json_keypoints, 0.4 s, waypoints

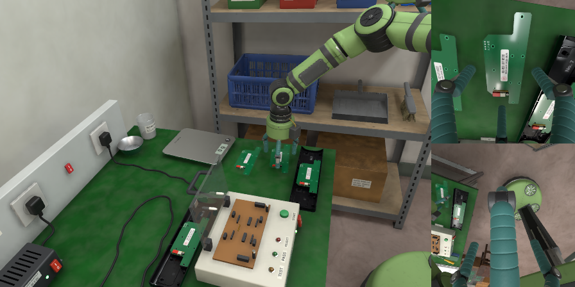R 412 25 358, 0 0 -100, 0 -100 0, 102. L 528 337 21, 0 0 -100, -32 -95 0, 90. Camera -75 938 674, 70 -43 -57, -57 -82 -8
{"right": {"points": [412.3, 24.8, 478.3, 412.3, 85.7, 358.3, 412.3, -36.2, 358.3]}, "left": {"points": [527.9, 337.3, 140.9, 510.1, 285.5, 20.9, 545.9, 389.5, 21.0]}}

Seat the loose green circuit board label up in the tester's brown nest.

{"right": {"points": [412.4, 24.9, 478.3, 412.4, 85.8, 358.3, 412.4, -36.1, 358.4]}, "left": {"points": [527.9, 336.3, 123.9, 510.7, 284.1, 3.9, 545.5, 388.5, 4.0]}}
